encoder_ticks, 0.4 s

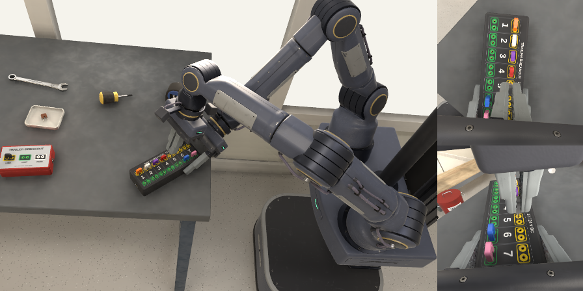R joints -31 41 -18 106 142 25 19, 596 29 19, 71 55 -43, 61 -79 0, 70. L joints -19 54 22 53 128 -85 78, 615 27 70, 24 19 -95, 61 -79 0, 4. Torso joints 372. Camera 599 616 914, -10 -58 -81, -99 0 12
1697,2513,1843,3253,3661,2337,2263,70,1827,2664,2302,2646,3504,1081,2940,4,372

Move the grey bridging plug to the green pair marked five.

1699,2522,1839,3256,3669,2353,2258,60,1855,2610,2307,2733,3509,1107,2956,0,371
